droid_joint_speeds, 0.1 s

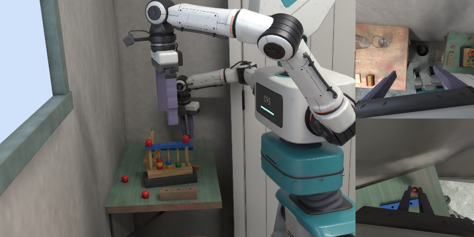R joints 102 101 -111 72 -99 82 -79, 234 -743 49, -10 -14 -99, -78 62 0, 22. L joints 144 13 -125 65 -36 99 -141, 473 121 415, 0 0 -100, 0 -100 0, 128. Torso joints 385. Base. Camera 674 1291 750, -18 -94 -28, -98 21 -6

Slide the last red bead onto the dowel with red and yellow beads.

[0.02, -0.42, 0.32, 0.01, -0.03, 0.42, 0.13, 1.00, 0.01, 0.00, 0.00, 0.01, 0.00, 0.00, 0.00, 0.00, 0.000, 0.000, 0.000, 0.00]
